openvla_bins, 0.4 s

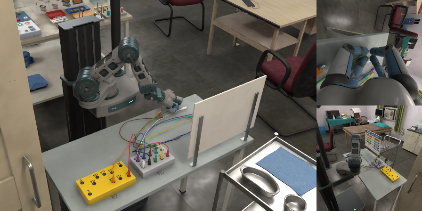R 103 -9 2138, 55 24 80, 83 -25 -50, 15, tips 0 -19 156, 16 0 156, 0 15 156, -18 0 156. Base. Camera 1289, 5 -80 -60

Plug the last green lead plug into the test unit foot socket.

128 113 117 128 128 128 23 128 128 128 128 128 128 128 128 128 128 128 128 128 128 128
